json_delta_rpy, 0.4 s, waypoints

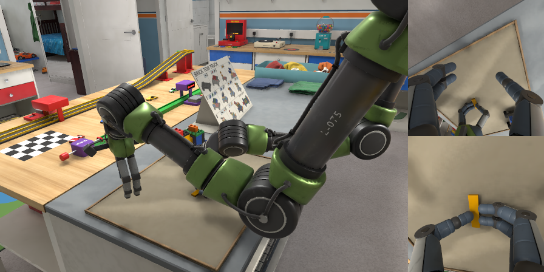R 521 53 9, 19 -1 -98, -98 4 -19, 7, tips 0 -12 129, 12 12 130, -12 11 131. L 604 249 119, 1 0 -100, 89 -46 1, 72, tips 0 46 146, 12 -43 146, -12 -44 146. Base. Camera 67 653 533, 53 -74 -41, -82 -58 -3

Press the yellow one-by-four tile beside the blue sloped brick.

{"right": {"position": {"x": -0.2, "y": -0.3, "z": 2.1}, "grip": 0.04, "thumb": {"thumb_x": 0.0, "thumb_y": 0.5, "thumb_z": -0.4}, "index": {"index_x": 0.0, "index_y": -1.0, "index_z": 0.1}, "middle": {"middle_x": 0.0, "middle_y": -1.0, "middle_z": -0.2}}, "left": {"position": {"x": -0.2, "y": 0.0, "z": 0.1}, "index": {"index_x": 0.0, "index_y": -0.3, "index_z": 0.0}, "middle": {"middle_x": 0.0, "middle_y": 0.2, "middle_z": -0.1}}, "base": {"forward": 0.0, "left": -0.1, "turn_left": 0.0}}
